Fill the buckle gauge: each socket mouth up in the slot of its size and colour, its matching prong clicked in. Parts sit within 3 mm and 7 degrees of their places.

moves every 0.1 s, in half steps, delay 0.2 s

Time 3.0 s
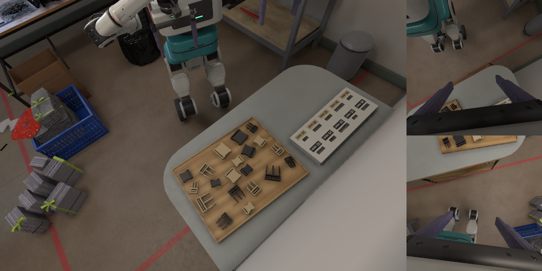C560 R460646435500600500404500471128e393612428 L560636457500600500596500529128e576588528

hold
R500506500 L500506500
R500520500e500518500 L500520500e500518500
R500532500e500534500 L500532500e498536499
R500534500e502538501 L500534500e498540499
R500524500e502528501 L500526500e500528500
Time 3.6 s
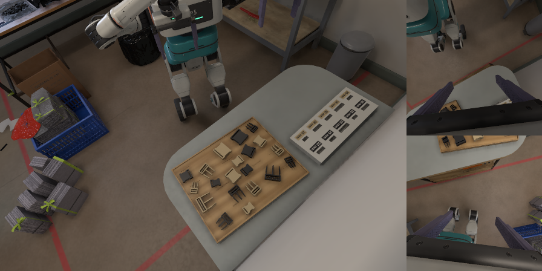C560 R460648435500600500404500471128e393614428 L560638457500600500596500529128e576590528

R500512500
hold
hold
hold
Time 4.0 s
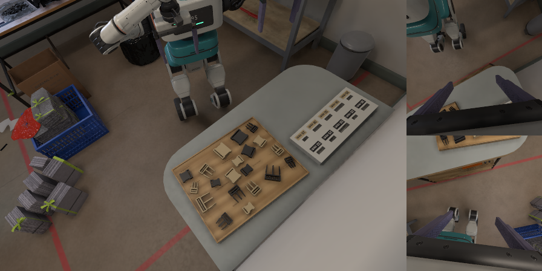C560 R460653435500600500404500471128e394620428 L560643457500600500596500529128e576596528

hold
B500500498
B501500492
B503500484
B504500476
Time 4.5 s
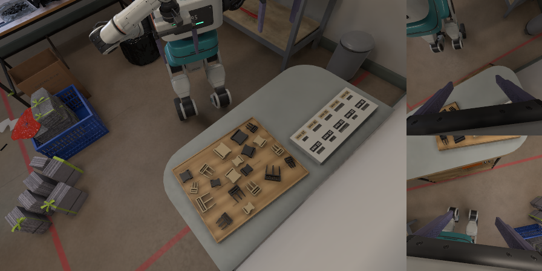C560 R460653435500600500404500471128e393620428 L560643457500600500596500529128e576596527

L499500497 B506500468
B507500461
R498500499 B508500454
B508499448
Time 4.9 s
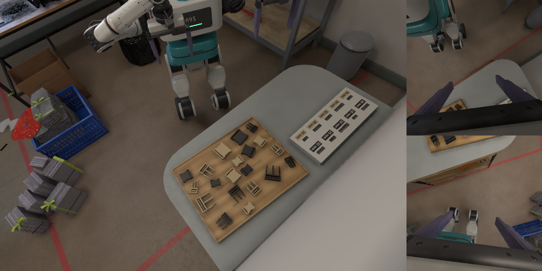C560 R454653434500600500403500477128e387620432 L555643448500600500597500523128e576596518

B510499441
L498500499 B511499436
B512500431
B512499427
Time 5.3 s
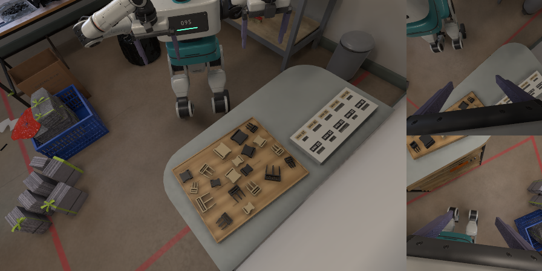C560 R440653432500600500400500493128e373620441 L542643431500600500600500507128e574596496

B512499424
R497500501 B513499421
B514499419
B514499418
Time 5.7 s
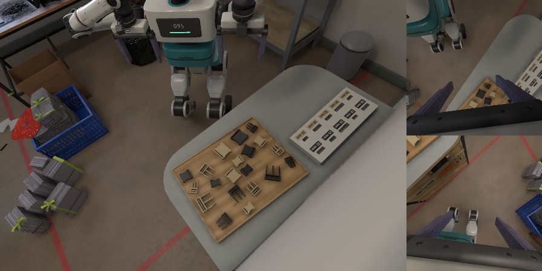C560 R418653434500600500402500518128e357620457 L516643408500600500598500482128e565595467

L498500499 B514499418
R500500500 B514499418
B513499419
B513499421
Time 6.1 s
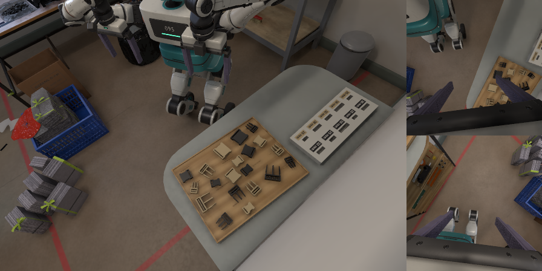C560 R397653442500600500409500542128e344620478 L485643391500600500591500458128e547595436

B513499423
B512499427
B511499431
L502500501 B511499436
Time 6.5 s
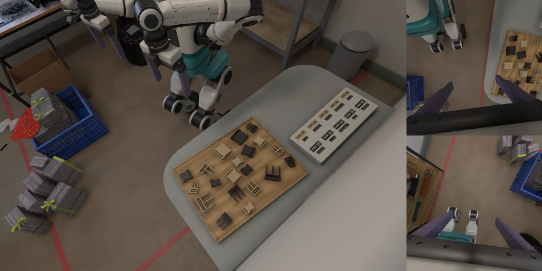C560 R381653452500600500420500560128e336620502 L457643384500600500580500440128e523595413

B510500442
R501500498 B509500448
B507500454
B506500461
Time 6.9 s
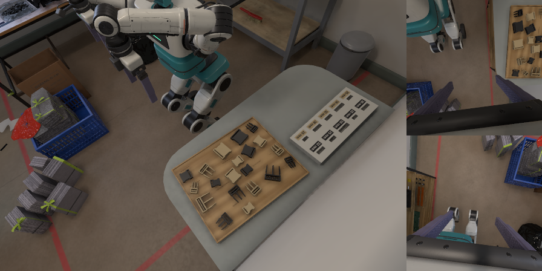C560 R367653466500600500435500576128e335620523 L427643383500600500565500424128e500595398

L502500501 B505500468
L503500499 B505500476
B503500484
R501500498 L503500499 B501500492
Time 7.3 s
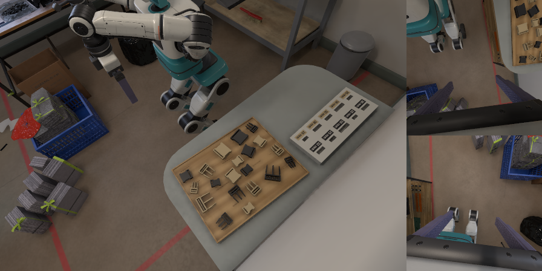C560 R362653474500600500444500583128e336620535 L412643385500600500556500417128e485595391

B501500500
B504500509
B509500517
B513500525
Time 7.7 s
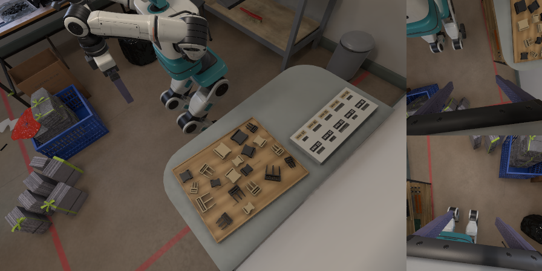C560 R361653475500600500445500584128e336620538 L410643385500600500555500416128e482596389

B517500533
R501500498 L501500498 B521501541
L501500498 B524501548
B527501554
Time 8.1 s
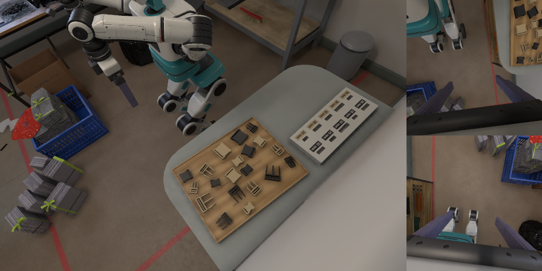C560 R358653464500600500438500579128e330620526 L415643379500600500562500421128e485596389

B530502560
L500500500 B533502566
B536502571
B538502574
